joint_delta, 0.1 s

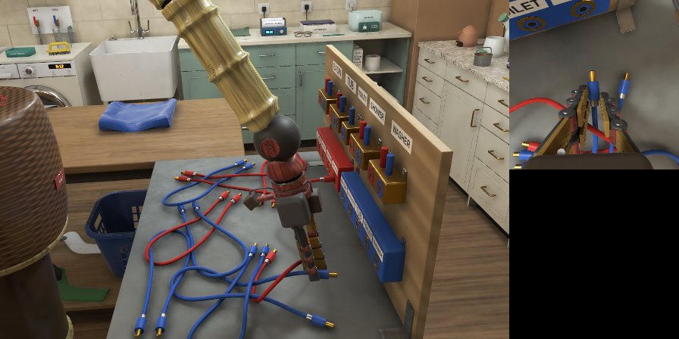R joints 21 60 18 68 4 20 -11, 744 -263 88, 23 -6 -97, -24 -97 1, 16. Torso joints 485. Base. Camera 593 -995 664, 5 90 -44, 100 -8 -4

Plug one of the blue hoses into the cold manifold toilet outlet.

R488482497502547529385484 B500500500
